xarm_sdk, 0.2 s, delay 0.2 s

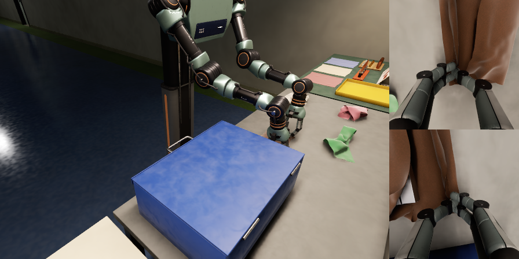R 585 -88 838, 14 15 -98, 99 0 14, 0, tips 0 0 144, 12 0 146, -12 -5 144. L 561 94 844, 3 -16 -99, -100 0 -3, 0, tips 0 3 145, 12 -4 147, -12 -5 147. Base. Camera 833 -915 1458, -56 63 -54, 75 66 0
right.set_servo_cartesian([585.4, -88.0, 837.9, 172.1, -8.8, 90.9])
right.set_gripper_position(0)
right.move_thumb(0.0, 0.0, 144.0)
right.move_index(11.5, 0.5, 146.4)
right.move_middle(-11.5, -5.2, 143.7)
left.set_servo_cartesian([560.7, 94.4, 844.0, -178.0, -9.1, -90.1])
left.set_gripper_position(0)
left.move_thumb(0.0, 3.2, 145.4)
left.move_index(11.5, -4.2, 146.9)
left.move_middle(-11.5, -4.9, 147.0)
base.move(0.0, 0.0, 0.0)

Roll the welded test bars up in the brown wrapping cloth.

right.set_servo_cartesian([584.9, -87.8, 844.2, 173.2, -9.3, 90.8])
right.move_thumb(0.0, 19.2, 131.7)
right.move_index(11.5, -18.2, 136.5)
right.move_middle(-11.5, -15.6, 136.8)
left.set_servo_cartesian([561.0, 93.7, 850.8, -178.7, -9.6, -90.0])
left.move_thumb(0.0, -20.4, 130.7)
left.move_index(11.5, 14.8, 136.7)
left.move_middle(-11.5, 15.0, 136.4)
